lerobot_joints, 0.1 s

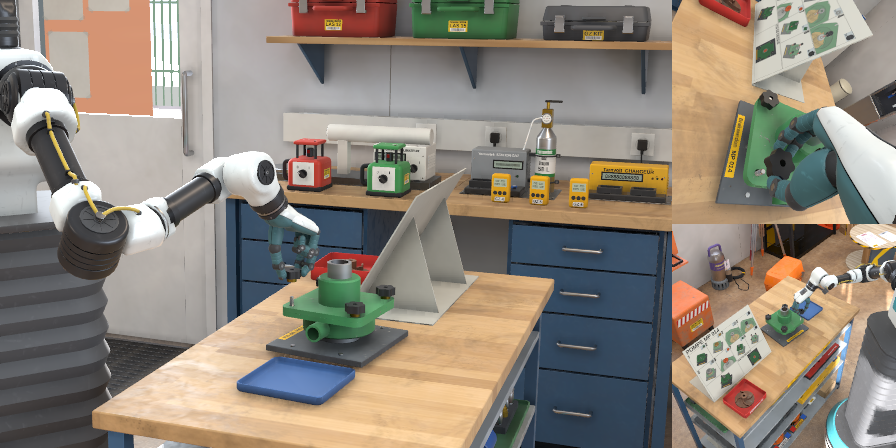R joints -6 55 125 47 -69 15, 413 -358 153, 1 0 -100, 97 24 1, 28, tips 15 26 124, 24 68 125, 6 70 125, -10 42 56, -22 42 51. Torso joints 461. Base. Camera -395 -1956 615, 48 85 -20, 87 -49 1
{"j1.pos": -5.6, "j2.pos": 54.6, "j3.pos": 125.1, "j4.pos": 46.9, "j5.pos": -69.1, "j6.pos": 15.2, "grip.pos": 29, "thumb_x.pos": 14.9, "thumb_y.pos": 25.9, "thumb_z.pos": 123.8, "index_x.pos": 24.3, "index_y.pos": 68.3, "index_z.pos": 125.1, "middle_x.pos": 6.1, "middle_y.pos": 69.5, "middle_z.pos": 124.8, "ring_x.pos": -9.9, "ring_y.pos": 42.5, "ring_z.pos": 56.0, "little_x.pos": -22.0, "little_y.pos": 41.7, "little_z.pos": 50.9, "t1.pos": 460.6, "forward.pos": 0.0, "left.pos": 0.0, "turn_left.pos": 0.0}

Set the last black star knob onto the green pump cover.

{"j1.pos": -6.0, "j2.pos": 51.3, "j3.pos": 123.5, "j4.pos": 45.0, "j5.pos": -69.0, "j6.pos": 12.5, "grip.pos": 14, "thumb_x.pos": 17.1, "thumb_y.pos": 46.8, "thumb_z.pos": 117.7, "index_x.pos": 22.8, "index_y.pos": 58.0, "index_z.pos": 122.3, "middle_x.pos": 5.9, "middle_y.pos": 60.4, "middle_z.pos": 122.0, "ring_x.pos": -10.0, "ring_y.pos": 42.7, "ring_z.pos": 55.9, "little_x.pos": -21.3, "little_y.pos": 41.0, "little_z.pos": 51.6, "t1.pos": 460.6, "forward.pos": 0.0, "left.pos": 0.1, "turn_left.pos": 0.0}
